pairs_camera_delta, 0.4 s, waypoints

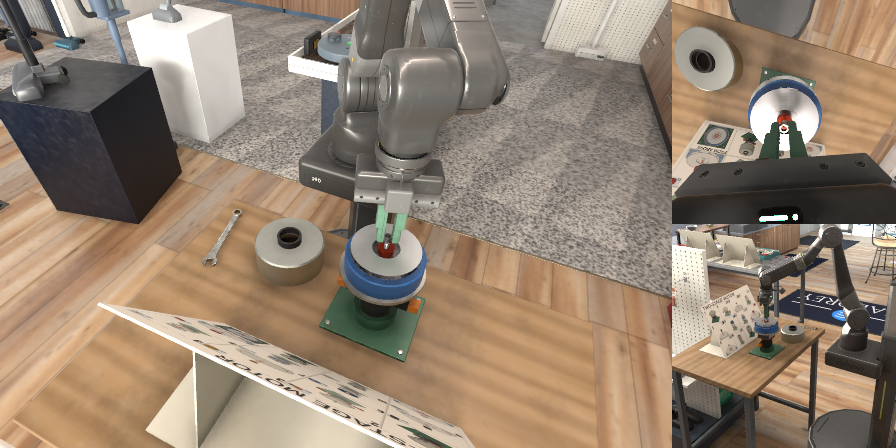R 78 13 573, -3 73 69, 100 8 -4, 12. Base. Camera 614, 4 -72 -69

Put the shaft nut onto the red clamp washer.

position x=+1 y=+8 z=+5 rotation rx=+0.0 ry=-0.6 rz=+0.0 grip=-12 | base forward=+0 left=+0 turn_left=+0.0
